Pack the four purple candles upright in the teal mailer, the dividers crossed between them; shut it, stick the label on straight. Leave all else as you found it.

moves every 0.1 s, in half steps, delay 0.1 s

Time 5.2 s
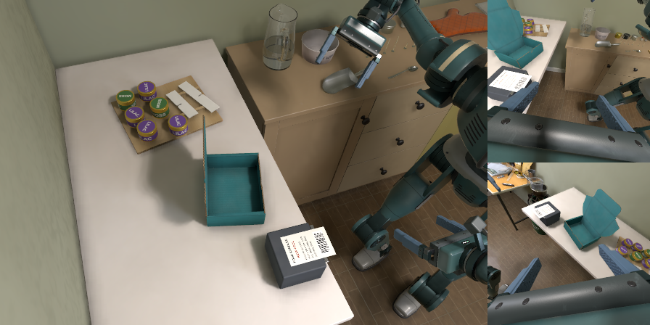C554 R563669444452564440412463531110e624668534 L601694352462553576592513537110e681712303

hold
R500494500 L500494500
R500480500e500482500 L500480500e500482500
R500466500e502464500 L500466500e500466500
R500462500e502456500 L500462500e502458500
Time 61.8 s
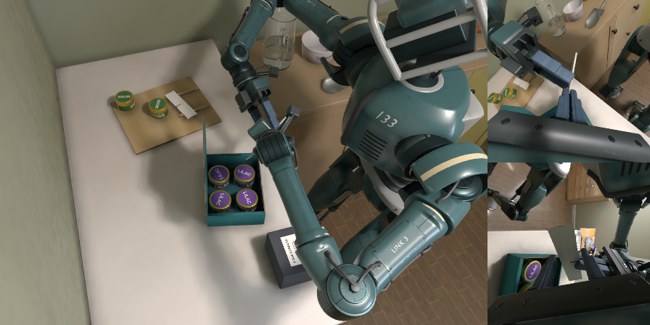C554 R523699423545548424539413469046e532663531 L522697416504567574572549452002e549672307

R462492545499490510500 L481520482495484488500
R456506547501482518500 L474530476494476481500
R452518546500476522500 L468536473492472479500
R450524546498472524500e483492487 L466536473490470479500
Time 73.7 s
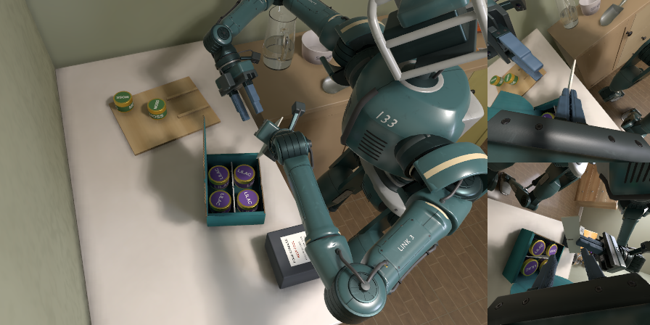C554 R507693430543556429562425477046e529660529 L524697415488568572585545472002e552666304

R429490514501482534500 L498514498505466490500
R429490512501482534500 L496514496505466490500
R427490512501482534500 L495516494505464490500
R425490510499482534500 L495516494503464490500e498500502
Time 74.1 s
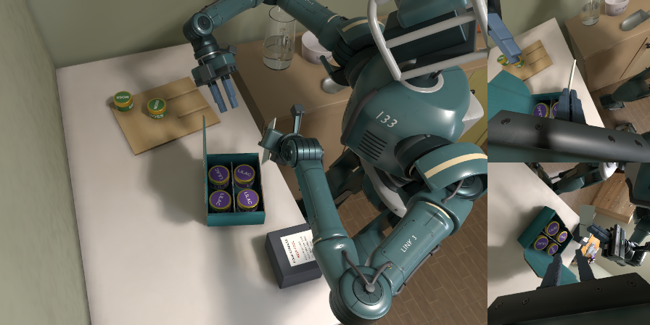C554 R492691433537567435581442487026e524657523 L524700415475567570592539496002e553666303

R425490510499482534500 L493516493503464490500e496502504
R425492510501482534500 L491514493505464490500
R423492510501482534500 L491514493505464490500
R423490508499482534500e475484466 L487512491505464492500
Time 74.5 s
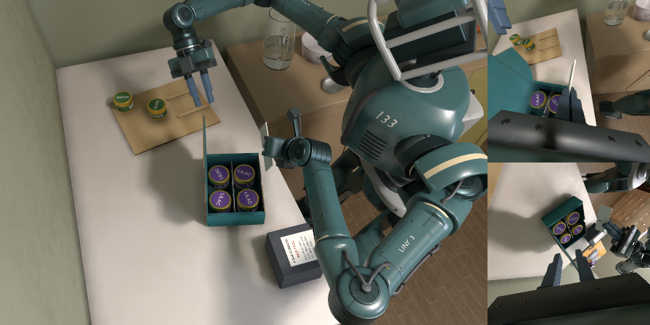C554 R476689435528575440593464499026e518655516 L522704413462567563592532521002e552668304

R423494510499482534500e479484468 L487514489505464492500
R423492510501482534500 L487514489505464490500
R421494508501482534500 L487514489503464490500
R433494507500486530500 L485512487503464492500
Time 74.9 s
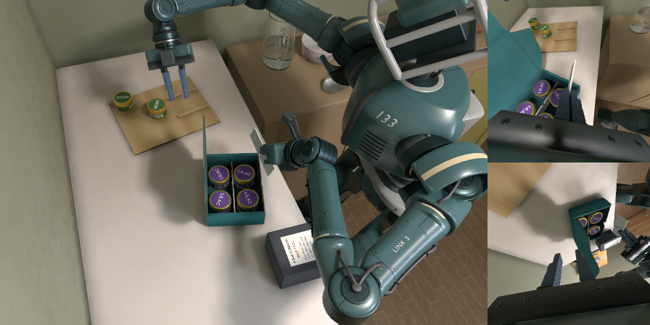C554 R459687437517580443598488513026e513653509 L519707411451568554585525546002e550673306

R453496504500490522500 L485512487505464492500
R472496502499494514500 L485512487505464490500
R482500501499496508500 L483512485505464490500e486506521
R490500501500498504500 L481510484503464492500e484502519
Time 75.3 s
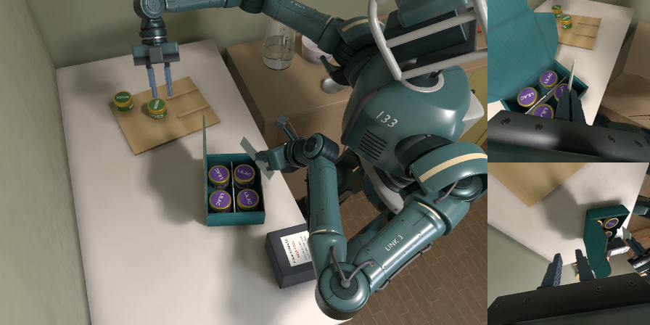C554 R452687438511582443598499519026e511653505 L515709408442570542571518568002e548676310

L483510485503464492500
L483508487505464492500
L481510484505464490500
L481510484505466490500
